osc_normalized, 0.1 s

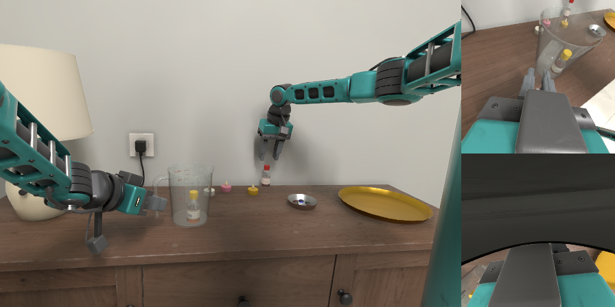R 586 -507 113, 27 -15 -95, -50 -86 -1, 41. L 582 -92 63, 26 -84 -47, -96 -29 0, 18. Camera 93 177 309, 68 -70 -23, -71 -71 5

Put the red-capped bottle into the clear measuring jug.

[-0.002, -0.006, -0.050, 0.000, 0.000, 0.000, 0.13, 0.000, 0.000, 0.000, 0.000, 0.000, 0.000, 0.71]
